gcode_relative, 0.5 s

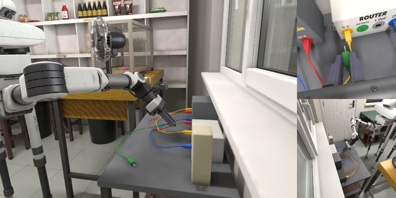R 806 200 817, 66 5 -75, 8 -100 1, 14. Base. Camera 927 -535 1095, -28 93 -23, 96 28 -3

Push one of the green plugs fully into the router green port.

G91 G1 X33.4 Y-40.1 Z-24.0 A-0.3 B-0.3 C-1.0 S0.0
